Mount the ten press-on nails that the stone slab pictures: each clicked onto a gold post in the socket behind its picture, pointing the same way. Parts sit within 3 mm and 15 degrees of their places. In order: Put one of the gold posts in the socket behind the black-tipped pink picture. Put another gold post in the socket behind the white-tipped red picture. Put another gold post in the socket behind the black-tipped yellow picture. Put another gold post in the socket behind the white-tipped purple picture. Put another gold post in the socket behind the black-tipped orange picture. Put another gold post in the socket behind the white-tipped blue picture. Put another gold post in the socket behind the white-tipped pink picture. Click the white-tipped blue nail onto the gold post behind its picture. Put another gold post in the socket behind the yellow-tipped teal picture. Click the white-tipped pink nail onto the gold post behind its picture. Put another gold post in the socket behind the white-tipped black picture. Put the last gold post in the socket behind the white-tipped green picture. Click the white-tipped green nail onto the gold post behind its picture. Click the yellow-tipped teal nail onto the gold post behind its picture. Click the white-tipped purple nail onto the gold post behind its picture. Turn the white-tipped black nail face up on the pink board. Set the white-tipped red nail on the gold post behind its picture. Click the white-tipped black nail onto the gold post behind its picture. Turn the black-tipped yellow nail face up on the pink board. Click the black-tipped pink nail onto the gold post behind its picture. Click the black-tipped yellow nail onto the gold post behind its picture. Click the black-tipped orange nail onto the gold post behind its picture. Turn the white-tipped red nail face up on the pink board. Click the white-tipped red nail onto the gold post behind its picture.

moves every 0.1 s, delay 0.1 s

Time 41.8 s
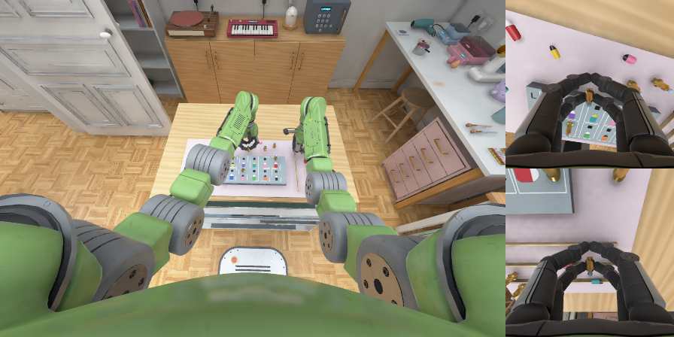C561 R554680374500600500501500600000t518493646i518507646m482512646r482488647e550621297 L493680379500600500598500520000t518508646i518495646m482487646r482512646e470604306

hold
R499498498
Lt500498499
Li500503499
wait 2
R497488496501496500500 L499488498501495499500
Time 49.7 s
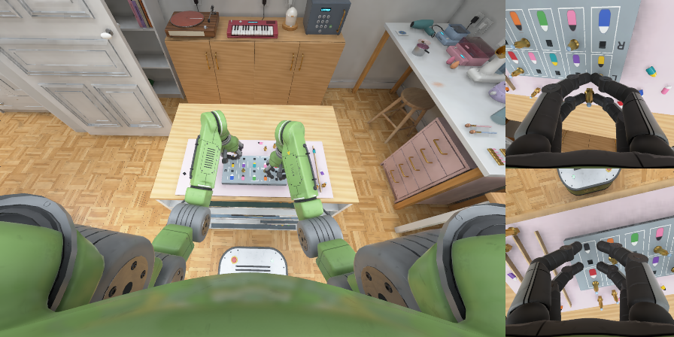C561 R531673333493600493404495527020t518482647i518518647m482518647r482482646e546628262 L479671360517597518401516506000t518508646i518495646m482487646r482512646e456629275

R559501468489520502500 L525526498
R555502470489518502500 L517521499i500503499
R544506476491515501500 L508512499
R530510483493510500500 L502505499
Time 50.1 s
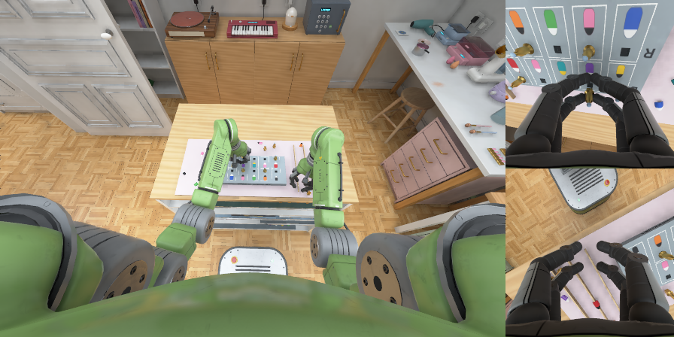C561 R551673322486598483413497550021t518482647i518518647m482518647r482482646e550625258 L487680360517597518401516506000t518508646i518495646m482487646r482512646e457631275

R516510490496505499500
R507505495498502499500
hold
hold
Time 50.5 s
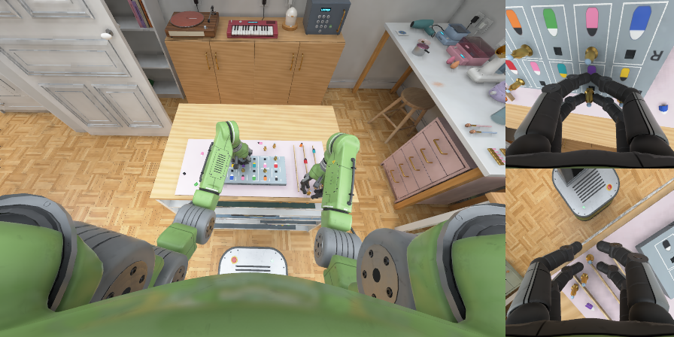C561 R560677318484596478419500558021t518482647i518518647m482518647r482482646e552625257 L487681360517597518401516506000t518508646i518495646m482487646r482512646e457632275

Lt500497499i500504498
hold
hold
R499513499 L499498500
R498525499e500511500 L499498500500499500500
